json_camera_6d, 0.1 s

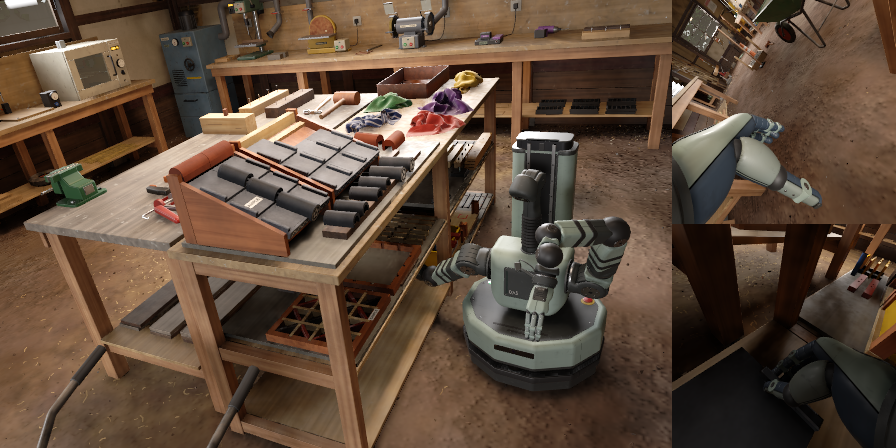R 102 251 2521, -44 82 36, 23 -29 93, 6, tips 15 26 105, 17 46 105, 2 44 104, -11 41 101. L 552 284 1441, 14 89 44, 52 -44 73, 81, tips 13 10 103, 18 -89 104, 3 -89 105, -11 -90 102. Base. Camera 1516, -14 -89 -44
{"right": {"position": [0.102, 0.251, 2.521], "rotation": [-0.868, -0.492, 0.059, 0.226, -0.286, 0.931], "gripper": 0.006, "thumb": [0.015, 0.026, 0.105], "index": [0.017, 0.046, 0.105], "middle": [0.002, 0.044, 0.104], "ring": [-0.011, 0.041, 0.101]}, "left": {"position": [0.552, 0.284, 1.441], "rotation": [-0.840, -0.133, 0.525, 0.525, -0.445, 0.726], "gripper": 0.081, "thumb": [0.013, 0.010, 0.103], "index": [0.018, -0.089, 0.104], "middle": [0.003, -0.089, 0.105], "ring": [-0.011, -0.090, 0.102]}, "base": [0.000, 0.000, 0.000]}

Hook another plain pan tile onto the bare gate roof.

{"right": {"position": [0.102, 0.249, 2.520], "rotation": [-0.867, -0.495, 0.060, 0.226, -0.281, 0.933], "gripper": 0.000, "thumb": [0.019, 0.067, 0.081], "index": [0.016, 0.025, 0.093], "middle": [0.004, 0.034, 0.098], "ring": [-0.010, 0.036, 0.099]}, "left": {"position": [0.552, 0.284, 1.441], "rotation": [-0.840, -0.134, 0.525, 0.525, -0.445, 0.726], "gripper": 0.081, "thumb": [0.013, 0.010, 0.103], "index": [0.018, -0.089, 0.104], "middle": [0.003, -0.089, 0.105], "ring": [-0.011, -0.090, 0.102]}, "base": [0.040, 0.019, -0.039]}
